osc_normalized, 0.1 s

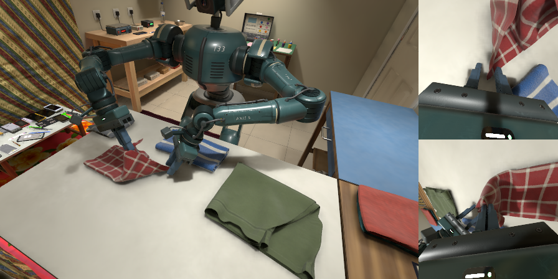R 557 -44 863, 10 50 -86, 2 -86 -50, 2. L 509 69 788, 31 -39 -87, -78 -63 0, 31. Base. Camera 889 336 1275, -73 -27 -62, -40 91 7

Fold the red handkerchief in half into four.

[0.000, 0.000, 0.000, 0.000, 0.000, 0.000, 0.94, 0.001, -0.008, -0.010, 0.001, -0.010, 0.000, 0.44, 0.000, 0.000, 0.000]
